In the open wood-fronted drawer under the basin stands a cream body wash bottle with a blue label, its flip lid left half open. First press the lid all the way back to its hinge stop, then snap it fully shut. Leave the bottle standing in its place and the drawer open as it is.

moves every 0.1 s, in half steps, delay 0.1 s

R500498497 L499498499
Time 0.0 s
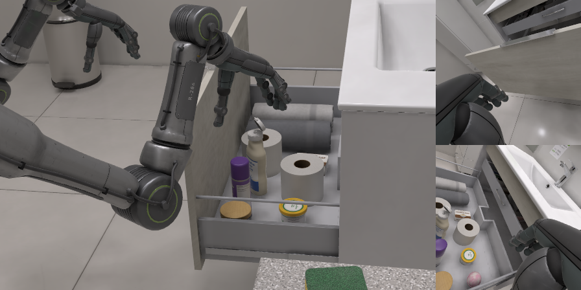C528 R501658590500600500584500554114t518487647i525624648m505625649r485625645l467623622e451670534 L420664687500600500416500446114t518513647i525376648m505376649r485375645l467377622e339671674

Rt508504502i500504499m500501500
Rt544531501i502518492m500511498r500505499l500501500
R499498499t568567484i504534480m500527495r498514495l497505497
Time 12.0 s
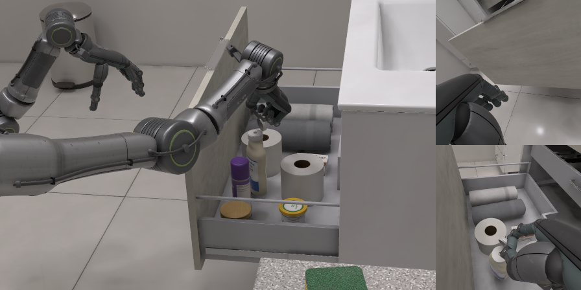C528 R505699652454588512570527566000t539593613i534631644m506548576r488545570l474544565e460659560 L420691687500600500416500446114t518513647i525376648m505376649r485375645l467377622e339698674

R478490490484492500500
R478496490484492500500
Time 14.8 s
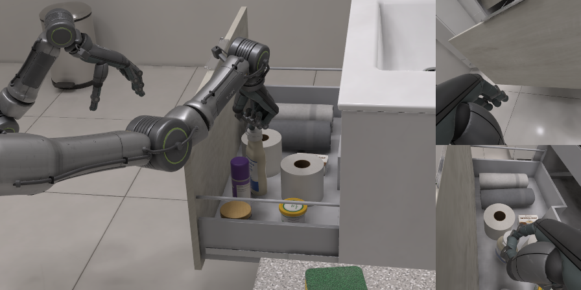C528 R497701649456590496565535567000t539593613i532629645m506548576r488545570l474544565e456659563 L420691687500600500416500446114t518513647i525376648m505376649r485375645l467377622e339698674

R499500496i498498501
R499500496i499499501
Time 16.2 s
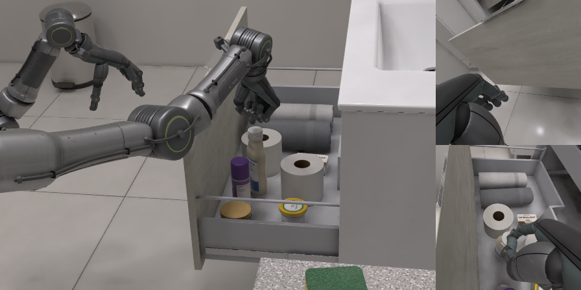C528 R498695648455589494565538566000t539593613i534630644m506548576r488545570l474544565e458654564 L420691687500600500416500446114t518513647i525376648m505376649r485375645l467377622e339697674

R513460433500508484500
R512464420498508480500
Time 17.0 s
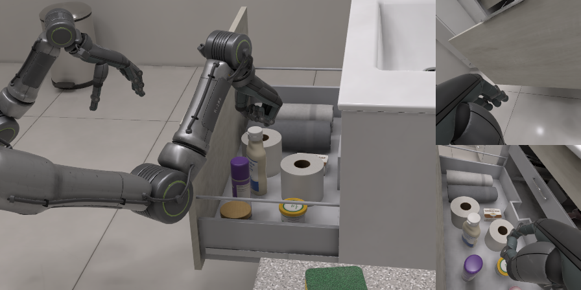C528 R502686619479598500581518556000t539593613i534630644m506548576r488545570l474544565e455679550 L420691687500600500416500446114t518513647i525376648m505376649r485375645l467377622e339697674

R500498457
hold
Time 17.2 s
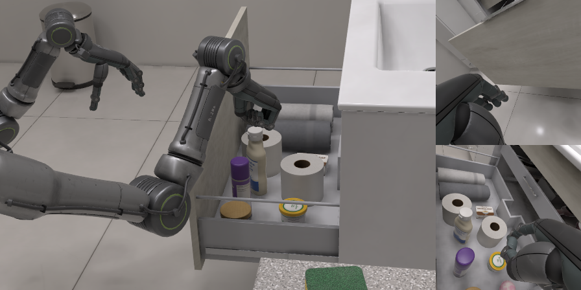C528 R502686613484599500583514554000t539593613i534630644m506548576r488545570l474544565e454684547 L420691687500600500416500446114t518513647i525376648m505376649r485375645l467377622e339697674

hold
R500498497
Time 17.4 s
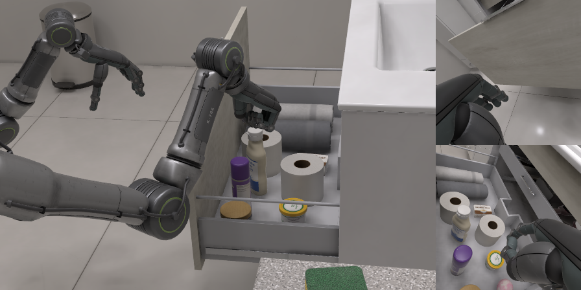C528 R502686612484599499583513554000t539593613i534630644m506548576r488545570l474544565e453686546 L420691687500600500416500446114t518513647i525376648m505376649r485375645l467377622e339697674

hold
hold
hold
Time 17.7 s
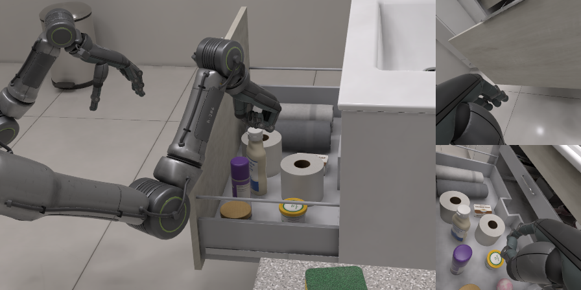C528 R502686612484599499583514554000t539593613i534630644m506548576r488545570l474544565e454685546 L420691687500600500416500446114t518513647i525376648m505376649r485375645l467377622e339698674

R500498500
hold
hold
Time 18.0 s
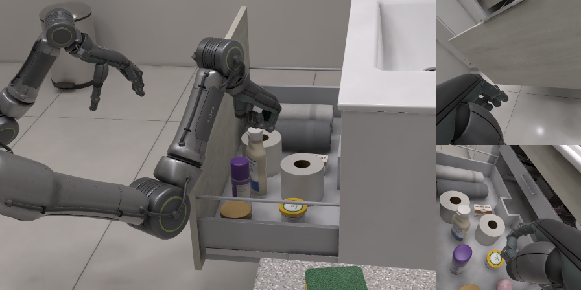C528 R503686612484599499583514554000t539593613i534630644m506548576r488545570l474544565e454685546 L420691687500600500416500446114t518513647i525376648m505376649r485375645l467377622e339698674

hold
hold
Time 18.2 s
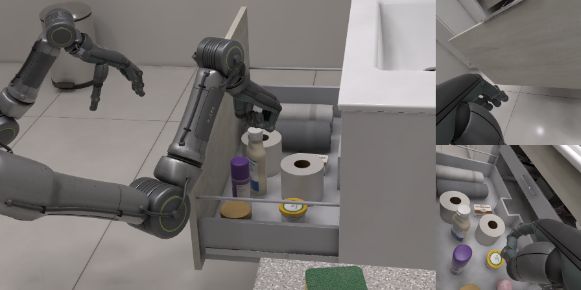C528 R503686612484599499583514554000t539593613i534630644m506548576r488545570l474544565e454685547 L420691687500600500416500446114t518513647i525376648m505376649r485375645l467377622e339698674

hold
hold
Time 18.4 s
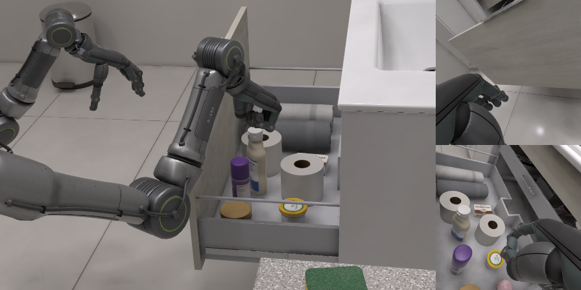C528 R503686612484599499583514554000t539593613i534630644m506548576r488545570l474544565e454685547 L420691687500600500416500446114t518513647i525376648m505376649r485375645l467377622e339698674

hold
hold
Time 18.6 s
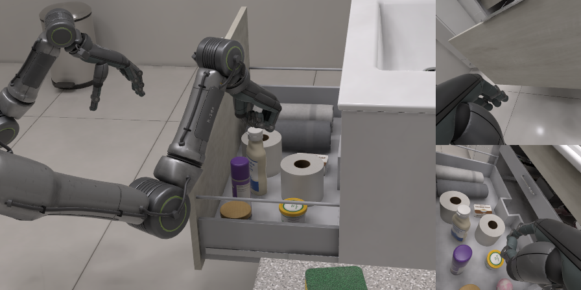C528 R503686612484599499583514554000t539593613i534630644m506548576r488545570l474544565e454685547 L420691687500600500416500446114t518513647i525376648m505376649r485375645l467377622e339698674

hold
hold
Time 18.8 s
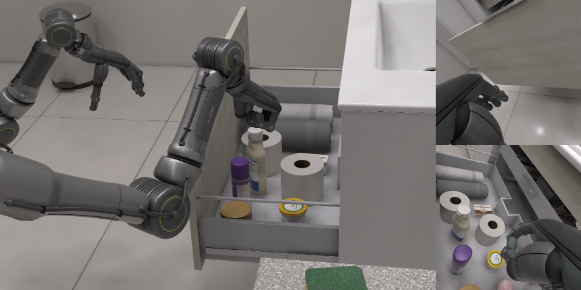C528 R503686612484599499583514554000t539593613i534630644m506548576r488545570l474544565e454685547 L420691687500600500416500446114t518513647i525376648m505376649r485375645l467377622e339698674

done
